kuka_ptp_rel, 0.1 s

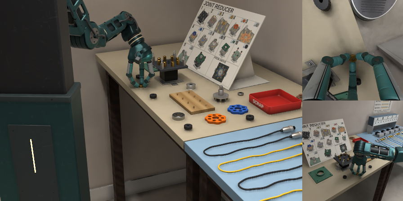R joints 21 22 72 -40 -98 -88, 445 -213 866, 0 0 -100, 46 89 0, 19, tips 0 -17 153, 16 9 153, -15 9 153. Torso joints 779. Base. Camera -1222 -441 1477, 92 11 -38, 10 -99 -3

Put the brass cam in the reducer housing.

PTP_REL {A1 0.01, A2 -0.06, A3 0.14, A4 0.00, A5 -0.03, A6 -0.04}
GRIP(1.7)
SET_thumb({thumb_x 0.0, thumb_y 5.4, thumb_z -3.2})
SET_index({index_x -7.2, index_y -4.6, index_z -4.2})
SET_middle({middle_x 5.3, middle_y -2.7, middle_z -4.2})
